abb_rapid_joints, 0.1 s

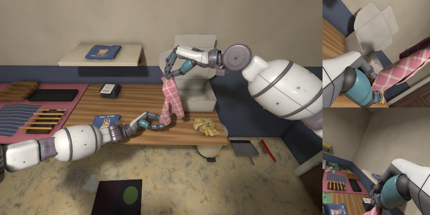R joints 71 48 -48 111 91 -38 -7, 695 -30 1198, 17 59 -79, 49 64 59, 0, tips 22 51 154, 30 63 155, 6 60 154. L joints 70 43 -91 86 28 29 119, 678 -3 906, -22 -97 -6, -97 22 -1, 9, tips 21 -42 153, 30 -71 155, 6 -71 155. Torso joints 524. Base. Head 0 43. Camera 165 0 1503, 73 0 -68, 0 -100 0
T_ROB_R: MoveAbsJ [71.3,48.1,-48.3,111.0,91.2,-38.3,-7.4], vmax, fine, tool0;
T_ROB_R: g_MoveTo 0.0;
T_ROB_R: Set_thumb [21.7,50.5,153.7];
T_ROB_R: Set_index [30.3,62.7,155.0];
T_ROB_R: Set_middle [6.1,60.1,154.5];
T_ROB_L: MoveAbsJ [70.0,43.0,-91.1,85.6,27.5,29.1,119.0], vmax, fine, tool0;
T_ROB_L: g_MoveTo 8.8;
T_ROB_L: Set_thumb [21.5,-41.9,153.4];
T_ROB_L: Set_index [30.0,-71.2,154.8];
T_ROB_L: Set_middle [5.8,-71.1,154.7];
Set_torso [523.6];
Set_base [0.0,0.0,0.0];
Set_head [0.0,43.1];

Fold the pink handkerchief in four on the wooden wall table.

T_ROB_R: Set_thumb [22.5,66.7,148.0];
T_ROB_R: Set_index [29.2,52.1,151.2];
T_ROB_R: Set_middle [6.5,55.6,152.1];
T_ROB_L: g_MoveTo 0.0;
T_ROB_L: Set_thumb [21.5,-46.9,153.4];
T_ROB_L: Set_index [30.0,-65.2,154.8];
T_ROB_L: Set_middle [5.8,-66.1,154.7];
Set_head [-0.2,43.1];
